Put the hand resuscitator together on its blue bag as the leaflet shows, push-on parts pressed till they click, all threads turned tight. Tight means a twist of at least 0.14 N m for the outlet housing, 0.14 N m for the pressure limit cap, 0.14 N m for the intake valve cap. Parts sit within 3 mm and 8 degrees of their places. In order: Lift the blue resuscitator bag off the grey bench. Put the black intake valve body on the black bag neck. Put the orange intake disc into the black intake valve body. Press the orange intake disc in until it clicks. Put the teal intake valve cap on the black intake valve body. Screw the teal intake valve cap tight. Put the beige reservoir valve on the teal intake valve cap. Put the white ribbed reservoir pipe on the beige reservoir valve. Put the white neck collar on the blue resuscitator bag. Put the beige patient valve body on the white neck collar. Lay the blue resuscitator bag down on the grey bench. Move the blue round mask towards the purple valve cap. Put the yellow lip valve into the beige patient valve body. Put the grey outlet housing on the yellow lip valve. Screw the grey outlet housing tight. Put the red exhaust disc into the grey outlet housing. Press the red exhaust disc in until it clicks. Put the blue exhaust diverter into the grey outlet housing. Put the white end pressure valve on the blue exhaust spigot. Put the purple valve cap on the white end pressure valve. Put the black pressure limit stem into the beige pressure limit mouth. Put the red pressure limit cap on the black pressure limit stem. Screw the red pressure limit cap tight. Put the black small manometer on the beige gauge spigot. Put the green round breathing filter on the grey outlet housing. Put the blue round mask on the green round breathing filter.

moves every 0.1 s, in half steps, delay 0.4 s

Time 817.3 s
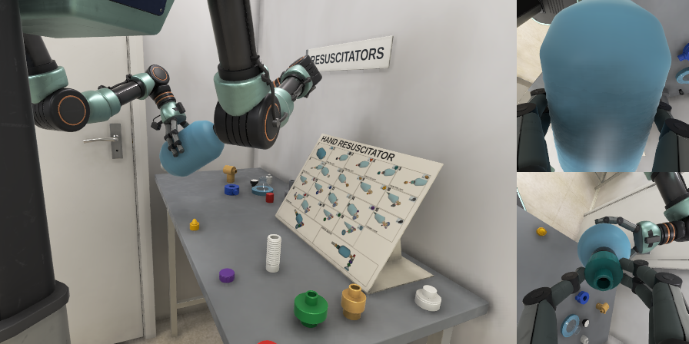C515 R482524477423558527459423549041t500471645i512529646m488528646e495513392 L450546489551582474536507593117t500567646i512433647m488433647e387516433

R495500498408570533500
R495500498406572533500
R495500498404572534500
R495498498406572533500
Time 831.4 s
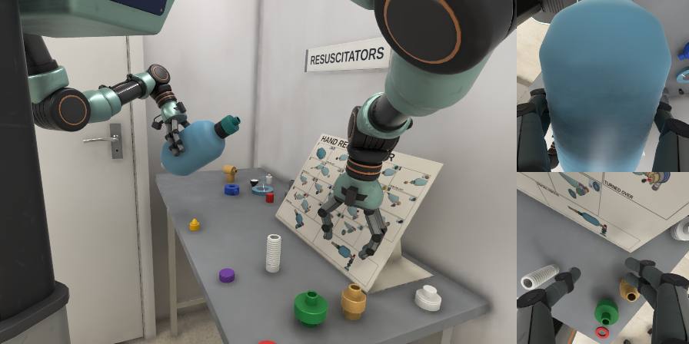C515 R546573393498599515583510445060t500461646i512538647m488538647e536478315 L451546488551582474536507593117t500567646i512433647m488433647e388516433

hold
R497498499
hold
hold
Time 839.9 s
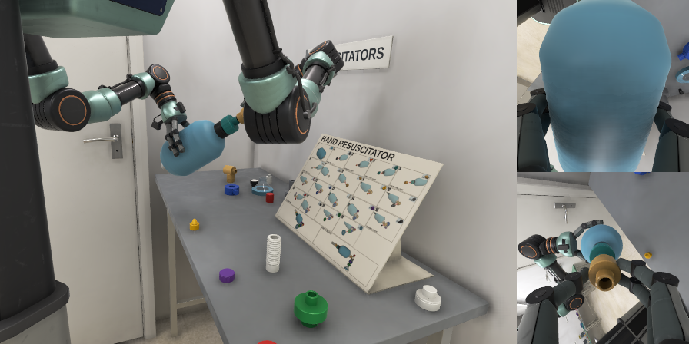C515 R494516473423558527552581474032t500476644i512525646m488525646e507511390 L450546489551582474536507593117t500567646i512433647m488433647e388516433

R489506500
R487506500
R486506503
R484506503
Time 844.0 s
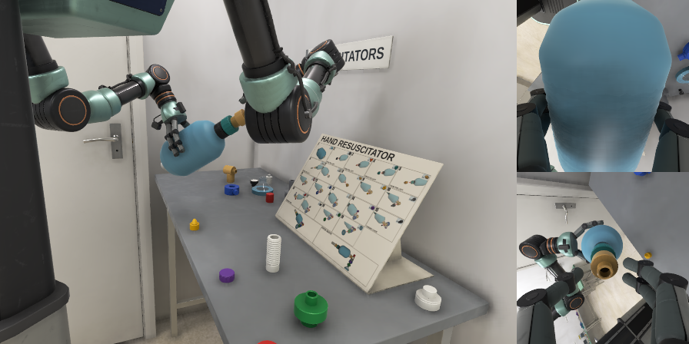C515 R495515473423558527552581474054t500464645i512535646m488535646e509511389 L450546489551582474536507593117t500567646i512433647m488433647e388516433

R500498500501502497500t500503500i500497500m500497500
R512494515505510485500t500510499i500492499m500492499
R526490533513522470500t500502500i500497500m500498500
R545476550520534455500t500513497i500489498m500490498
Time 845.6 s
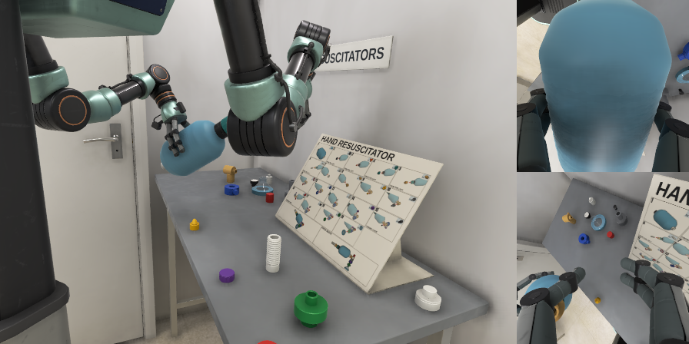C515 R518524475484583553582541461048t500467645i512532647m488532647e501516381 L450546489551582474536507593117t500567646i512433647m488433647e388516433

R484582393472486487500
R482574390473484488500
R482566390473484490500
R481562386471482491500
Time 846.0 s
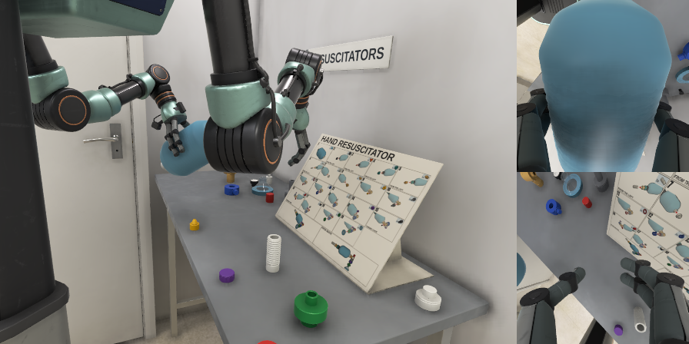C515 R516544456490592537589525462048t500467645i512532647m488532647e494520366 L450546489551582474536507593117t500567646i512433647m488433647e388516433

R480556384471482491500
R484540406476484493500
R486526431483490495500
R492512465490494497500
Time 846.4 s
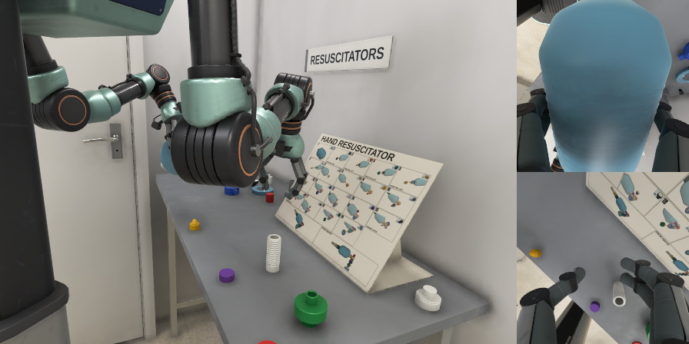C515 R513560434495598518594511468048t500467645i512532647m488532647e486520351 L450546489551582474536507593117t500567646i512433647m488433647e388516433

hold
hold
hold
hold
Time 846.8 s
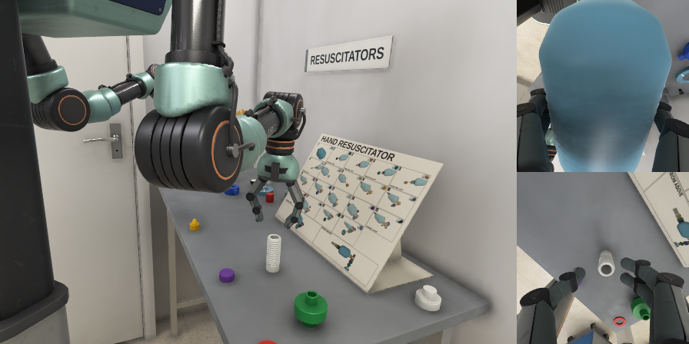C515 R510569414499600502598501478048t500467645i512532647m488532647e480517340 L450546488551582474536507593117t500567646i512433647m488433647e388516433

hold
R502508495502502499500
R504522492
R504536492
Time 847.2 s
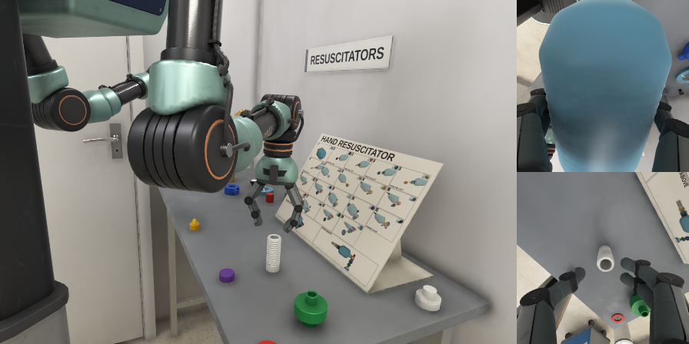C515 R510570413500600500598500479048t500467645i512532647m488532647e479517340 L450546489551582474536507593117t500567646i512433647m488433647e388516434

R501544496
R499548498
R497548499
R497546499
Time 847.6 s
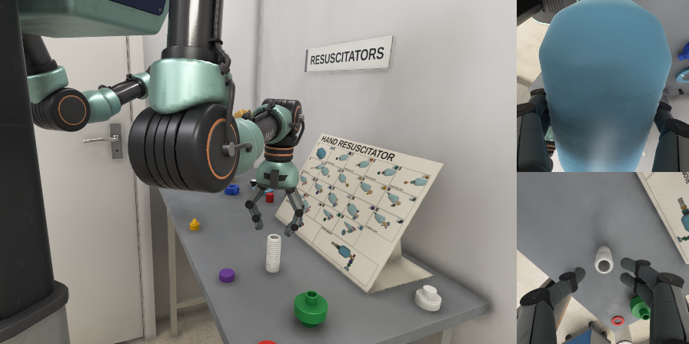C515 R511573412500600500598500478048t500467645i512532647m488532647e480517339 L450546489551582474536507593117t500567646i512433647m488433647e388516433

R497546499
R499536498
R499522498
R499510498
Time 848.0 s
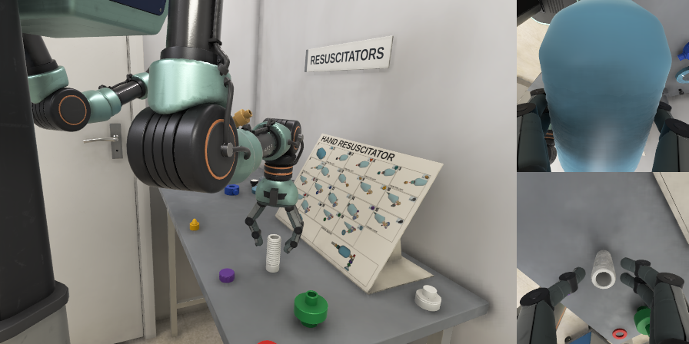C515 R511583412500600500598501478048t500467645i512532647m488532647e479517339 L450546489551582474536507593117t500567646i512433647m488433647e388516433

hold
hold
hold
R497498499500502500500t500508500i500491500m500491500
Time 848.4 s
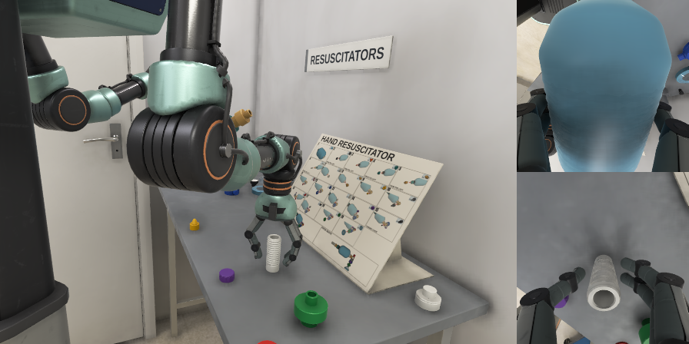C515 R511590412500600500598500478048t500467645i512532647m488532647e479517340 L450546489551582474536507593117t500567646i512433647m488433647e388516433

Rt500512500i500487500m500488500
R497498499t500512500i500487500m500488500
Rt500506499i500495499m500496499
Rt500519493i500485495m500485495
Rt500530485i500476489m500476490
Rt500525488i500479491m500480492
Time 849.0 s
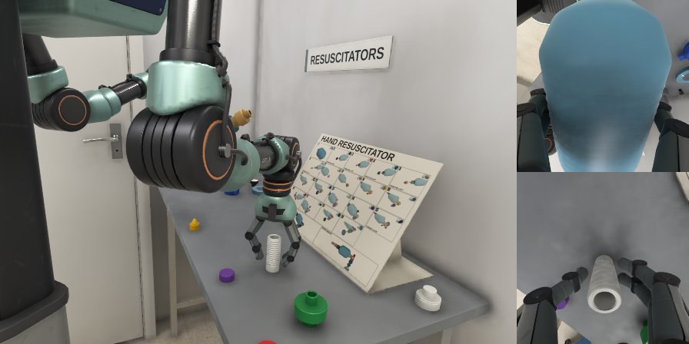C515 R511590412500600500597500477035t500473646i512525647m488525647e479517340 L450546489551582474536507593117t500567646i512433647m488433647e388516433

Rt500523489i500479492m500481493
R499494498t500520491i500481493m500484494
R499476498
R499454503501500502500t500519491i500482493
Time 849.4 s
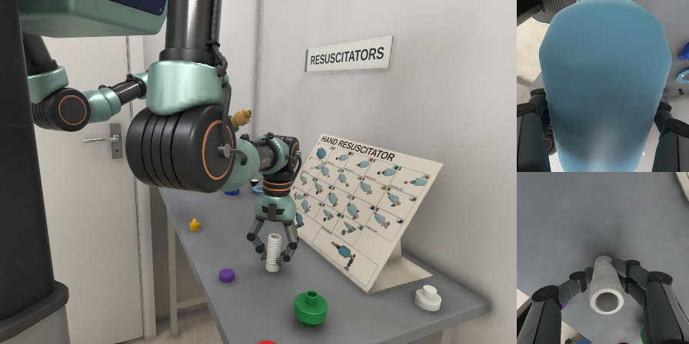C515 R511590412500600500597500477019t500482644i512519646m488518646e478517340 L450546489551582474536507593117t500567646i512433647m488433647e388516433

R497432516505500507500t500519492m500485495
R493420534508498512500
R490422563514496523500
R488432587520494531500t500521491i500481493m500483494
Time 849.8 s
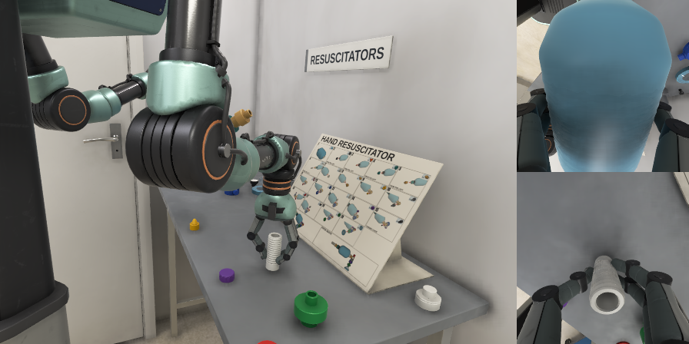C515 R511588412500600500597500477019t500482644i512519646m488518646e478517340 L450546489551582474536507593117t500567646i512433647m488433647e388516433

R489432601522492537500
R490428599522492539500t500524488i500479491m500481492
R492418592524490538500
R492408586524488538500t500521491i500481493m500484494
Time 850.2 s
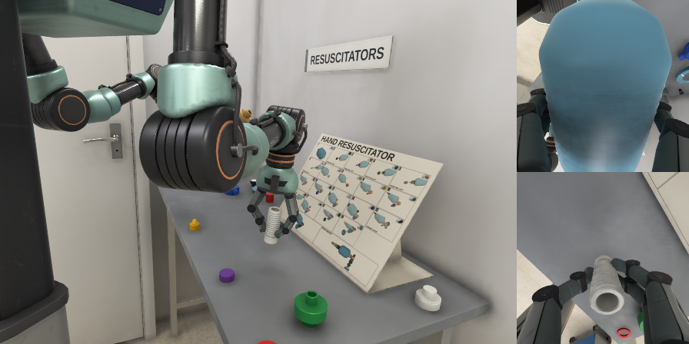C515 R509574419491599506597510479019t500482644i512519646m488518646e483518342 L450546488551582474536507593117t500567646i512433647m488433647e388516433

R495398576522486539500t500522490i500480492m500482493
R499390568522486537500t500520491i500482493m500484494
R501386557521486535500t500516493i500485494m500487495
R502382548520486533500t500515494i500486495m500488496
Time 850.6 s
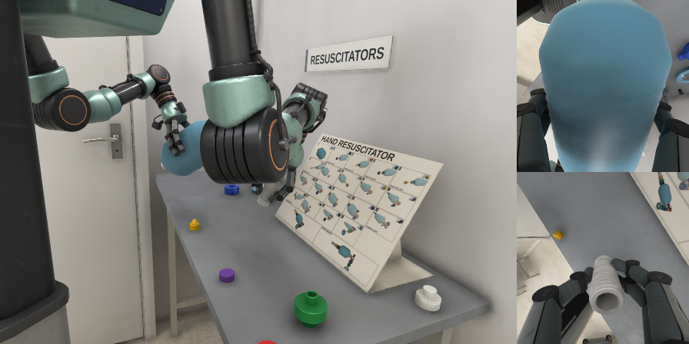C515 R507559440465592519592538488019t500482644i512518646m488517646e497519355 L451546489551582474536507593117t500567646i512433647m488433647e388516433

R504378537520484531500t500516493i500485494m500487495
R506378530521484529500t500516494i500485495
R504402518516488522500t500518493m500486495
R503430509510490516500t500520491i500482493m500484493
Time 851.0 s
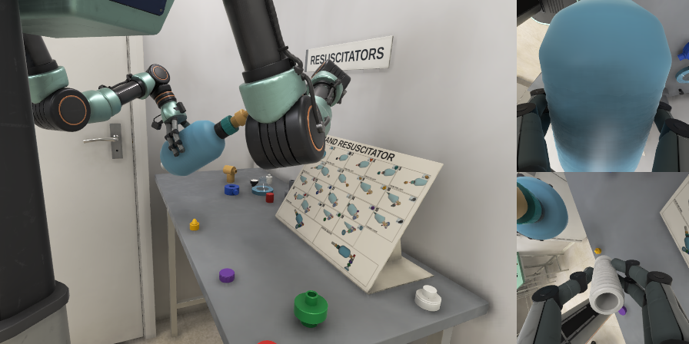C515 R506537455441576527580560504019t500482644i512519646m488517646e511515368 L450546489551582474536507593117t500567646i512433647m488433647e388516433

R501462502505494509500t500516493i500486495m500488495
R498484501t500515494m500488496
hold
hold
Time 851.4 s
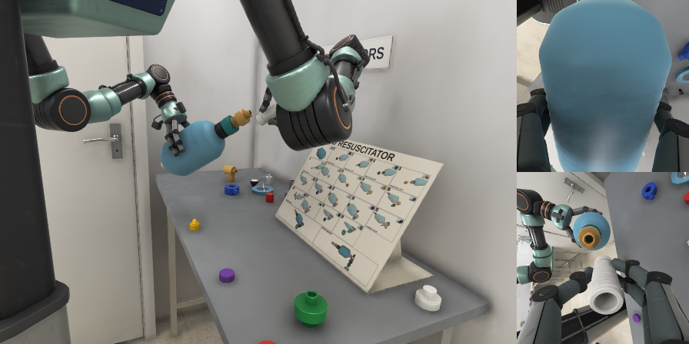C515 R507514462425559529565573520019t500482645i512518646m488517646e522509376 L451546489551582474536507593117t500567646i512433647m488433647e388516433

R486502520
R475506538499500498500
R470506542
R475506530499498496500
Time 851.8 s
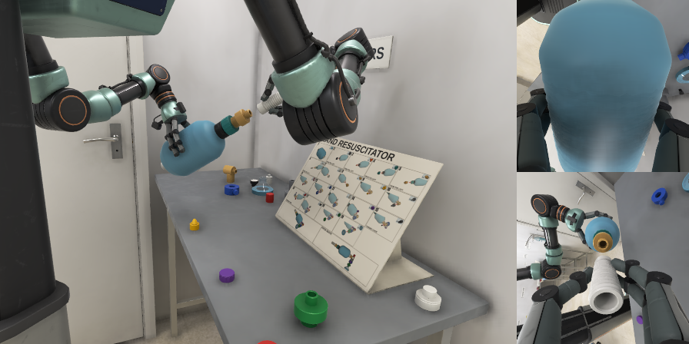C515 R507509462422556528562575523019t500482645i512518646m488517646e523507378 L450546489551582474536507593117t500567646i512433647m488433647e388516433

R484502514
R492498503
hold
hold
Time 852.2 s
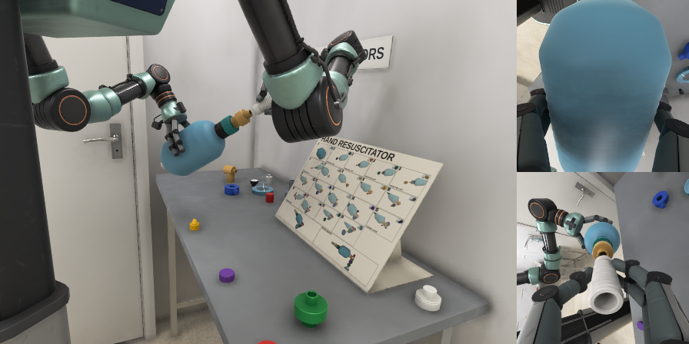C515 R504510468422556528562575523019t500482645i512518646m488517646e518508385 L451546488551582474536507593117t500567646i512433647m488433647e388516433

hold
hold
R497500499
R497500499498500501500
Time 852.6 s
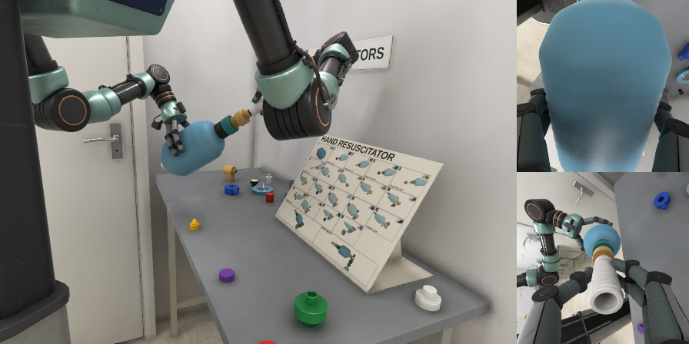C515 R502511471422557527563574523019t500482645i512518646m488517646e516508388 L450546489551582474536507593117t500567646i512433647m488433647e388516433

R496502499
R492502501
R490504501
R489504500
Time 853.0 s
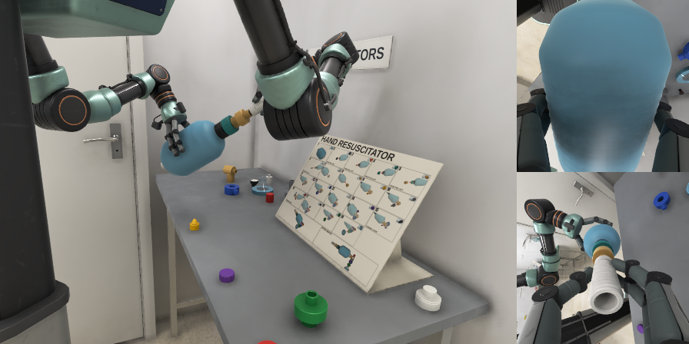C515 R502511471423557527563574523019t500482645i512518646m488517646e516508388 L450546489551582474536507593117t500567646i512433647m488433647e388516433

R489504500
R488504502
R490504501t500514495i500487496
R490504501
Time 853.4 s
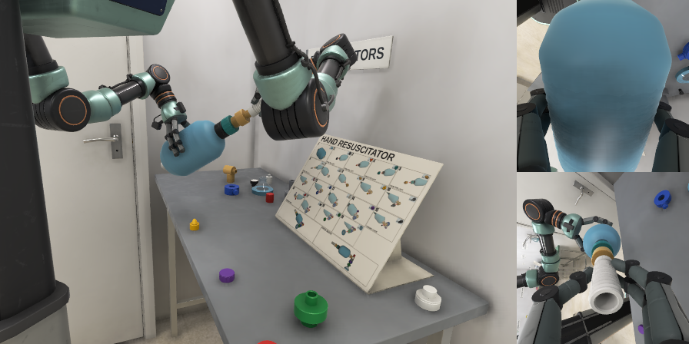C515 R501512471422557527563575523019t500482645i512518646m488517646e515509389 L450546489551582474536507593117t500567646i512433647m488433647e388516433

R490504501
R490504501i500488496m500489496
R489504500t500514495
R487504500t500515494i500487496m500488496
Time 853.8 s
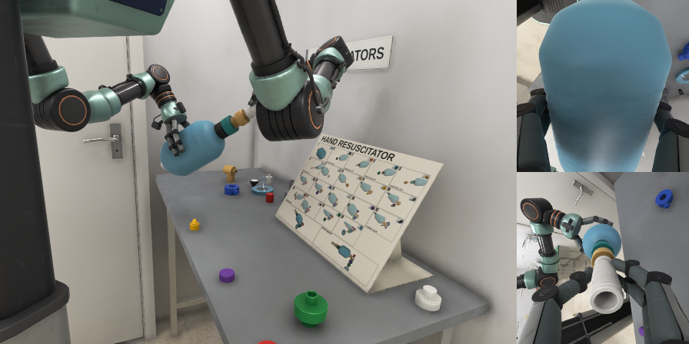C515 R499513472422557526562575523019t500481645i512518646m488517646e513509389 L450546489551582474536507593117t500567646i512433647m488433647e388516433

R485506501t500517493i500486495m500487495
R485506501t500518492i500485494m500486494
R484508502i500484494m500485494
R482508504t500520492i500483494m500484494
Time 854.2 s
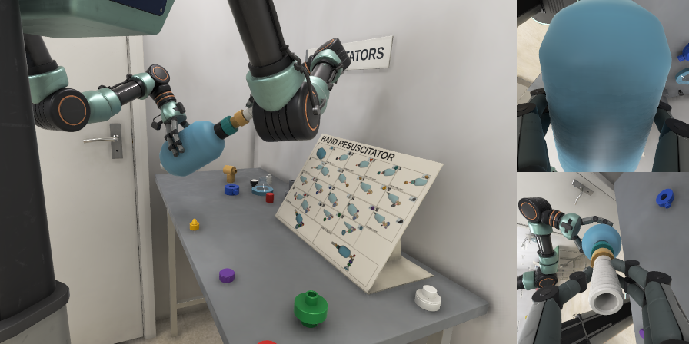C515 R498514472422557527563575523019t500481645i512518646m488517646e511510389 L450546489551582474536507593117t500567646i512433647m488433647e387517433

R480510503t500524489i500479492m500481492
R480510503t500526487i500478491m500480492
R478512504t500527486
R476514504i500477491m500479492
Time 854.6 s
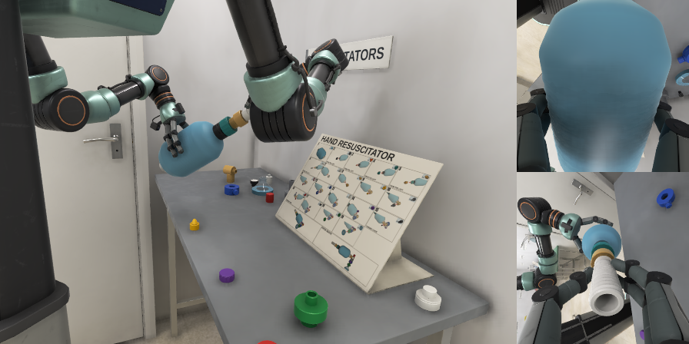C515 R496515473423557527563574523019t500482644i512518646m488517645e510510390 L449547489550582474535508593117t500567646i512433647m488433647e387517433

Rt500528485i500476490m500478491
Rt500529484i500474489m500477490
Rt500530484m500476490
Rt500531483i500473488m500475489
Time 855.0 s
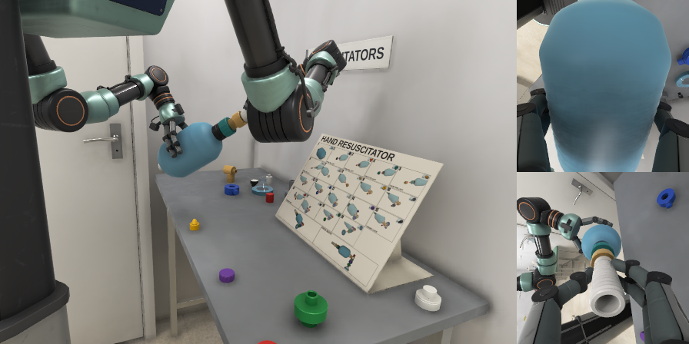C515 R495516473423558527563574523018t500483644i512518646m488517645e509511390 L448547489550583474535508593117t500567646i512433647m488433647e386517433

Ri500472488
R479510501t500534479i500469486m500472487
R477512502t500535478i500468485m500471486
R476514504
R474514505
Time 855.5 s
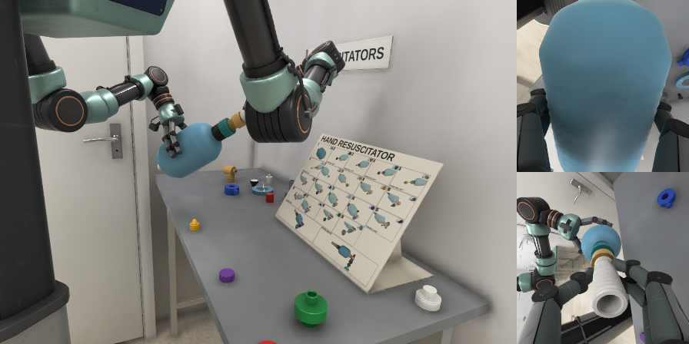C515 R495516473423558527563574523017t500483643i512519646m488517645e508511390 L448547489550583474535508593117t500567646i512433647m488433647e386517433

hold
hold
hold
R498496494
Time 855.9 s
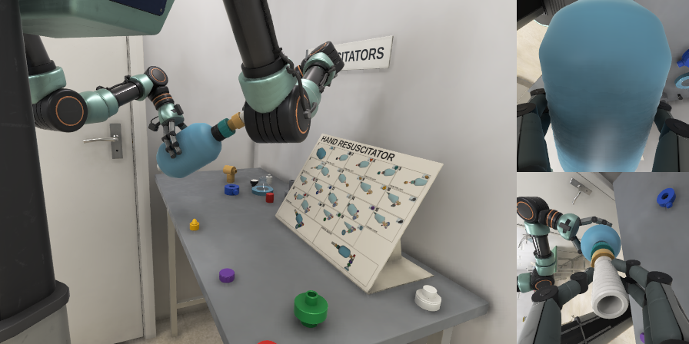C515 R494517474423558527564574523017t500484643i512519646m488517645e508511390 L448548489550583474535508593117t500567646i512433647m488433647e386517434

R517482488
R521480488
R514486491
hold
R501494497
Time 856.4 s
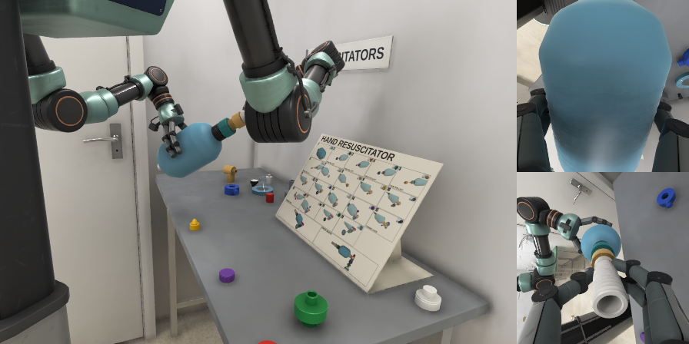C515 R495516473423558527563574523017t500484643i512519646m488517645e508511390 L449547489551582474535508593117t500567646i512433647m488433647e386517434

hold
hold
hold
hold
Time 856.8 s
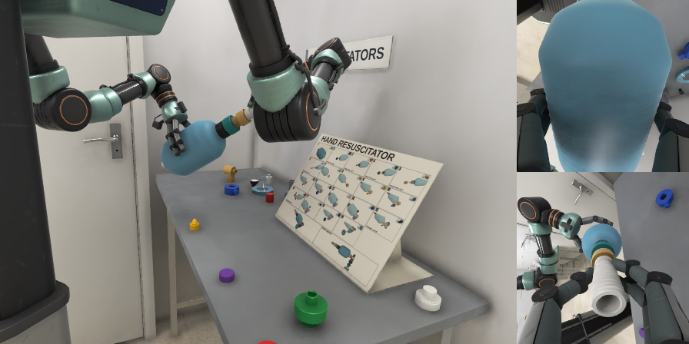C515 R498514472422557527563574523017t500484643i512519646m488517645e512510389 L451545488551582474536507593117t500567646i512433647m488433647e388516433

R499498498t500520491i500483494m500484494
R496500499t500499500i500499500m500499500
Rt500499500i500501500m500501500
Rt500498500i500503500m500503500 L497498497501502497500
Rt500498500i500504500m500504500
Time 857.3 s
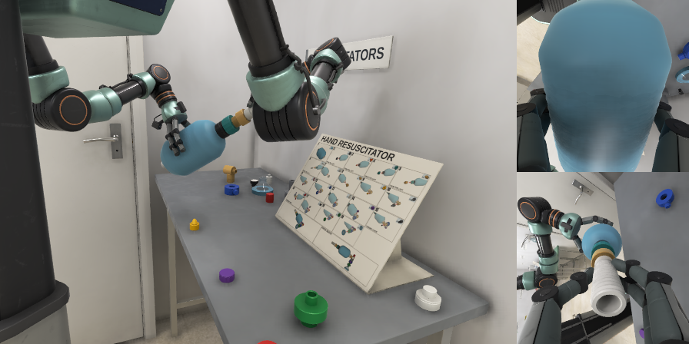C515 R498514472422557527563574523017t500484643i512519646m488517645e512510389 L451545489551582474536507593117t500567646i512433647m488433647e388516433

R501496497t500493500i500508500m500508500 L499496498
R505494496t500490501m500510501
R512490492t500492501m500507501
R521482488t500496501
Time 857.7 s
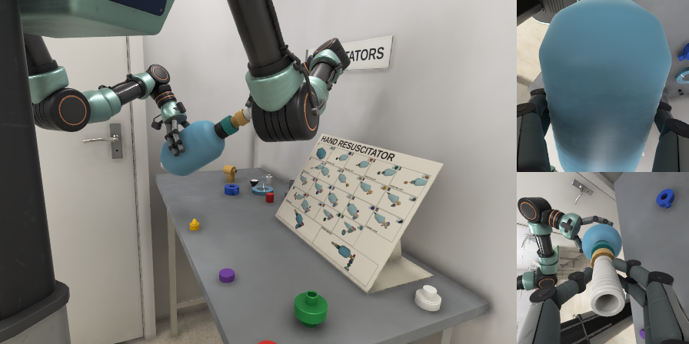C515 R497514472422557527563575523023t500480644i512521646m488519645e511510389 L450546489551582474536507593117t500567646i512433647m488433647e388516433

R530474487i500501500
R535472485
R536472483
R536472483
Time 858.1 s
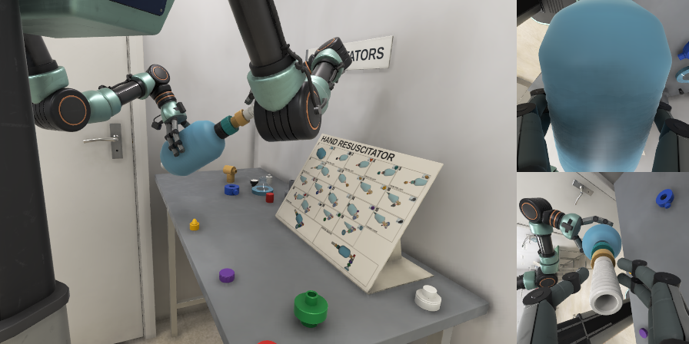C515 R499513472422557527563575523040t500471645i512528646m488528646e513509389 L450546489551582474536507593117t500567646i512433647m488433647e388516433

R533472486
R520482491
hold
hold
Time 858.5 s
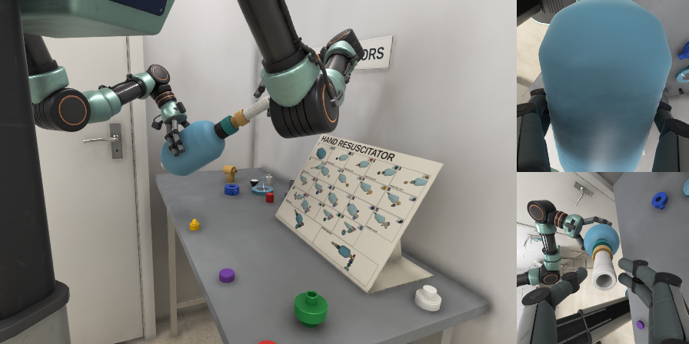C515 R506509469422557527563575523042t500470645i512529646m488529646e520507388 L451546489551582474536506593117t500567646i512433647m488433647e388516433

hold
hold
R518496485496502499500t500495500i500505500m500505500
R538500470491504499500t500490500i500511500m500510500
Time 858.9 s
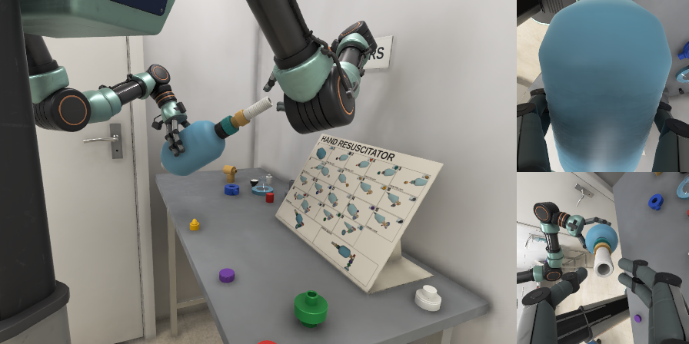C515 R511505468422557527563575523042t500470645i512529646m488529646e524504387 L451546489551582474536506593117t500567646i512433647m488433647e388516433

R554522449480510498500
R553550435471516497500t500494500i500506500 L499496496498498501500
R552572420462520494500m500503500 L498494501493486505500
R546578414459520493500i500501500 L496492508486472509500
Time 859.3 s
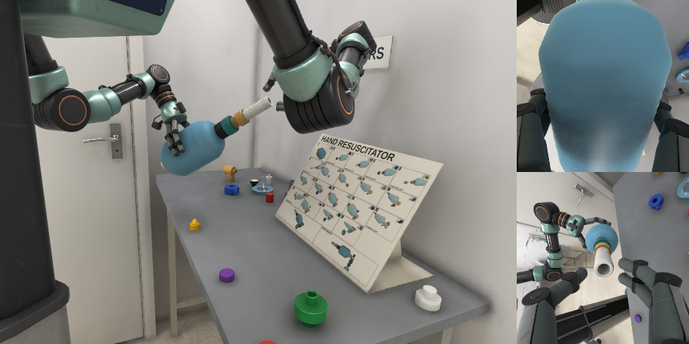C515 R511505467422557526563575522043t500469645i512529646m488530646e525504386 L450546489551582474536506593117t500567646i512433647m488433647e388516433

R541582405457520492500 L495490517477456512500
R538578404458518489500 L494490519472446516500
R538572398456518488500 L495488521470440517500
R537566396456518488500 L495488521472440516500
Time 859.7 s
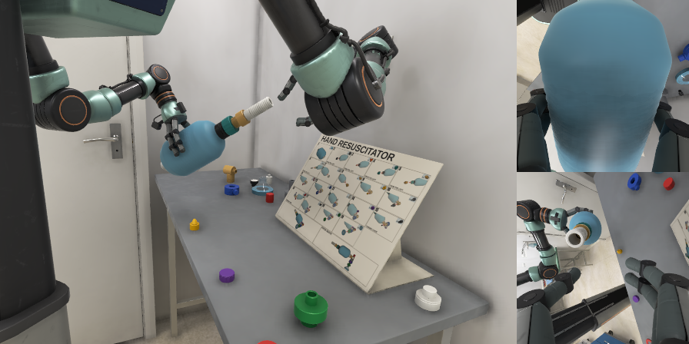C515 R523514455426563523565576502061t500460645i512538647m488538646e532502374 L451546489551582474533509594117t500567646i512433647m488433647e388516433

R537560387456518488500 L495488521471440514500
R536554386457516487500 L494488519471440514500
R535546382457516486500 L494486519473438514500
R533540382454514484500 L494486519473440514500
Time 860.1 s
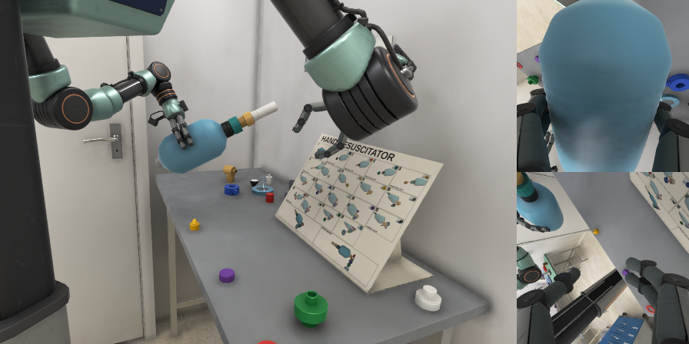C515 R532530436433573512568567471062t500460645i512539646m488539646e536500358 L450544493550584477497528596117t500567646i512433647m488433647e388516436

R533532378454512482500 L494486519472440512500
R533524378454512482500 L494486519472440512500
R535516375455512480500 L495486521472438512500
R535510375454510478500 L494486519474438511500
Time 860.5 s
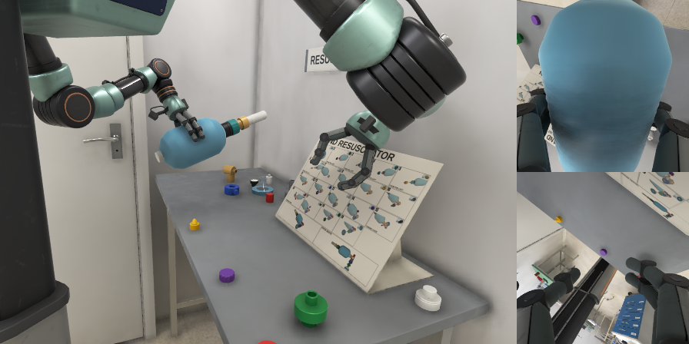C515 R540542412440580496568548444062t500460645i512539646m488539646e540494343 L449542497549585482454543577117t500567646i512433647m488433647e388515438

R535502375452508477500 L494486519474438509500
R533496378452508477500 L494486519474438509500
R534496399461510473500 L492486520474438509500
R537506423470518470500 L492486520474436509500
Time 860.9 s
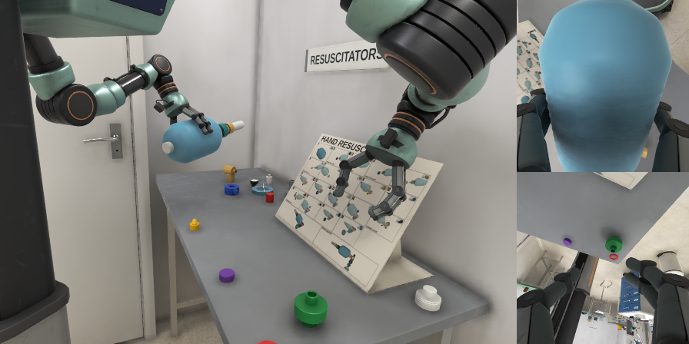C515 R548549387449582474566518427062t500460645i512539646m488539646e543484332 L449540501548586485423550540117t500567646i512433647m488433647e388514441

R539532472489532468500 L492486520475436507500
R539558514509544465500 L494486519477438506500
R544574546523554462500 L494484519474436505500
R547578560529560462500 L494484519474436505500
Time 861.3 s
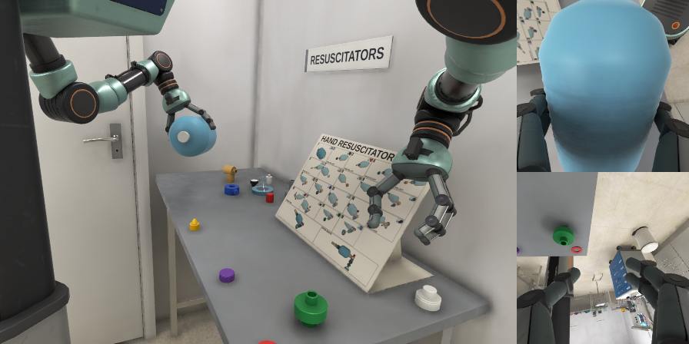C515 R556549363461578451561482423062t500460645i512539646m488539646e547471325 L448538506547588490412547494117t500567646i512433647m488433647e388513444

R551574567532564463500 L492484520474436505500
R555568565532566465500 L492484520476438504500
R561564563533568467500 L492484520476438504500
R561558559532566470500 L493484517475438502500
